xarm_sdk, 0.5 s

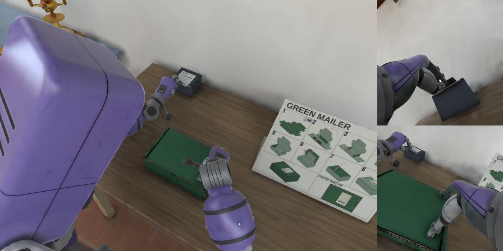R 537 -63 92, 3 22 -98, 98 17 7, 96, tips 16 -12 123, 23 106 124, 6 106 126, -10 40 66. L 798 301 92, 89 16 -43, -43 -8 -90, 0, tips 16 -41 123, 25 -50 125, 7 -50 125, -10 -41 57. Base. Camera 160 -230 788, 52 37 -77, 63 -77 6
right.set_servo_cartesian([536.6, -63.0, 92.1, 176.1, -12.0, 100.7])
right.set_gripper_position(850)
right.move_thumb(15.6, -12.2, 123.0)
right.move_index(23.3, 105.7, 124.3)
right.move_middle(6.2, 106.1, 125.7)
right.move_ring(-9.7, 40.0, 66.3)
left.set_servo_cartesian([798.1, 300.8, 91.5, -115.7, 0.0, -79.5])
left.set_gripper_position(0)
left.move_thumb(16.2, -40.5, 122.9)
left.move_index(24.9, -49.9, 124.5)
left.move_middle(6.7, -50.2, 124.9)
left.move_ring(-9.9, -41.4, 57.5)
base.move(0.0, 0.0, 0.0)

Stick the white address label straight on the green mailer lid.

right.set_servo_cartesian([536.0, -63.4, 85.1, 177.9, -12.1, 100.2])
right.move_thumb(14.9, -11.7, 123.5)
right.move_index(23.3, 105.8, 124.5)
right.move_middle(4.4, 106.7, 126.7)
right.move_ring(-10.0, 40.4, 66.7)
left.set_servo_cartesian([790.4, 294.4, 166.3, -113.0, -0.1, -79.4])
left.move_thumb(19.8, -71.4, 106.2)
left.move_index(18.8, -32.6, 114.8)
left.move_middle(4.6, -33.9, 114.3)
left.move_ring(-9.9, -42.4, 55.5)
base.move(0.1, 0.0, 0.0)
